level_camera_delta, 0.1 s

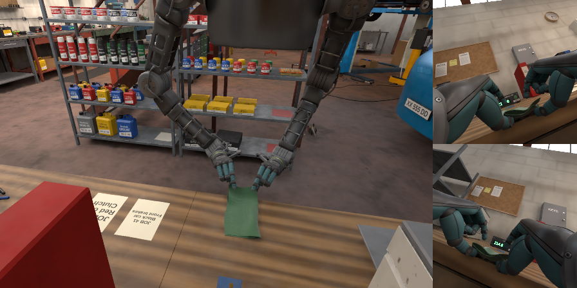R 72 509 657, 26 54 -80, -10 -81 -58, 18, tips 15 23 124, 16 68 125, 6 44 75, -10 40 66. L 138 506 644, -53 54 -66, 10 81 58, 17, tips 16 -24 125, 16 -68 125, 6 -44 75, -10 -40 66. Base. Camera 539, 1 47 88, 100 -3 0

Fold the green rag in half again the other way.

R501502502500500500491t500506500i500496500m500500500r500500500 L500503502500500500494t499495500i499504500m499500500r500500500 B500500500
